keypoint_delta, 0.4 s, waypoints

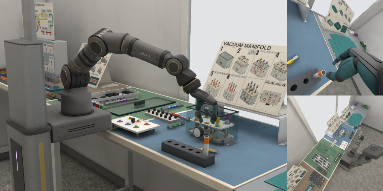R 217 393 1281, 0 100 0, 93 0 -37, 16, tips 13 20 104, 13 60 105, 5 37 62. Base. Camera 553, 0 23 97, 100 0 0

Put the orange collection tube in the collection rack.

R500556495495500501504500498t500500500i500499500m500500500 B500500500
